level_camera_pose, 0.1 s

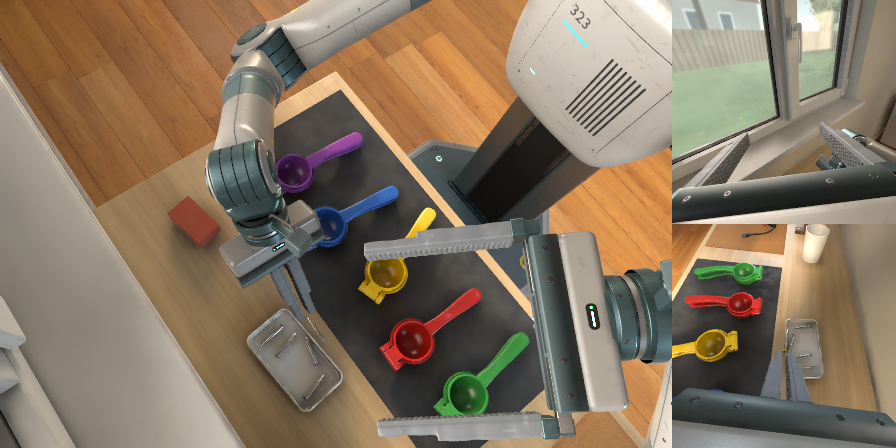R 36 802 158, 32 84 -44, -83 2 -56, 8. L 88 433 64, -95 30 -5, -6 -5 100, 128. Camera 876, 10 93 34, 99 -11 0
R509700289532584456417502444008 L522608266405530495494495600128

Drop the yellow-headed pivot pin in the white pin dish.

R505704278523586455410501456006
